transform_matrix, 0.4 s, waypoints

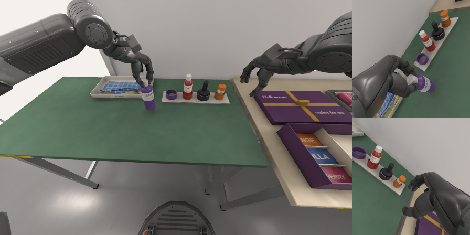R 514 -241 1034, 18 2 -98, 98 10 18, 51, tips 15 14 125, 24 79 125, 7 79 125, -10 40 66, -22 39 59. L 555 138 1017, 0 0 -100, -88 48 0, 17, tips 15 -30 124, 23 -61 125, 6 -63 125, -10 -40 60, -21 -39 55. Base. Camera 151 3 1273, 66 2 -75, 3 -100 0
right matrix: -0.103 0.979 0.178 0.514 0.995 0.101 0.020 -0.241 0.001 0.179 -0.984 1.034; gripper: 0.051; thumb: 0.015 0.014 0.125; index: 0.024 0.079 0.125; middle: 0.007 0.079 0.125; ring: -0.010 0.040 0.066; little: -0.022 0.039 0.059
left matrix: -0.478 -0.878 0.002 0.555 -0.878 0.478 -0.001 0.138 0.000 -0.003 -1.000 1.017; gripper: 0.017; thumb: 0.015 -0.030 0.124; index: 0.023 -0.061 0.125; middle: 0.006 -0.063 0.125; ring: -0.010 -0.040 0.060; little: -0.021 -0.039 0.055
base: 0.000 0.000 0.000

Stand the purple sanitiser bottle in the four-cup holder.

right matrix: -0.103 0.979 0.177 0.515 0.995 0.101 0.022 -0.243 0.003 0.178 -0.984 1.033; gripper: 0.050; ring: -0.010 0.040 0.065; little: -0.021 0.039 0.059
left matrix: -0.280 -0.960 0.004 0.612 -0.960 0.280 0.000 0.073 -0.001 -0.003 -1.000 1.040; gripper: 0.003; thumb: 0.018 -0.057 0.114; index: 0.022 -0.047 0.120; middle: 0.006 -0.049 0.119; ring: -0.010 -0.041 0.057; little: -0.021 -0.040 0.053
